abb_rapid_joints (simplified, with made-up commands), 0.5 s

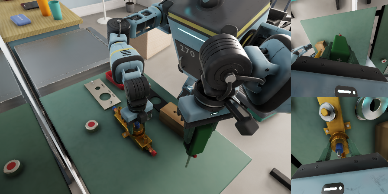R joints 114 -3 -100 71 -87 81 165, 501 78 903, 1 -1 -100, -100 2 -1, 50. L joints 143 53 -100 93 109 -103 109, 499 328 1137, -1 0 -100, 93 -37 -1, 42. Torso joints 430. Base. Camera 767 456 1517, -45 -56 -69, -79 61 2
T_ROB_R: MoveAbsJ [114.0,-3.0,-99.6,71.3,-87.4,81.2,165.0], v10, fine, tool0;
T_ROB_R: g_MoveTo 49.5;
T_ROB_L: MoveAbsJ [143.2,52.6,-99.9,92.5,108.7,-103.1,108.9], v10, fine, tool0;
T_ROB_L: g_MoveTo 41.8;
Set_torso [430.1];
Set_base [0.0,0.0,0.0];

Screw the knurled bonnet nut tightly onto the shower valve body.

T_ROB_R: MoveAbsJ [113.9,-3.0,-99.6,71.3,-87.4,81.2,166.1], v10, fine, tool0;
T_ROB_R: g_MoveTo 64.5;
T_ROB_L: MoveAbsJ [143.3,52.5,-99.9,92.5,108.8,-103.3,109.0], v10, fine, tool0;
T_ROB_L: g_MoveTo 29.8;
